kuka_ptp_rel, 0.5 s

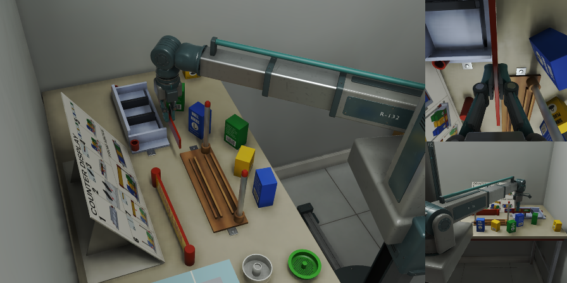R joints -63 90 156 156 0 -90 -128, 394 689 952, -1 0 -100, 20 -98 0, 5. Torso joints 691. Base. Camera -703 764 1963, 69 -13 -71, -15 -99 4

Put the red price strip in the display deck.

PTP_REL {A1 4.04, A2 -0.41, A3 35.8, A4 35.9, A5 -0.02, A6 0.40, A7 -4.04}
GRIP(0.0)
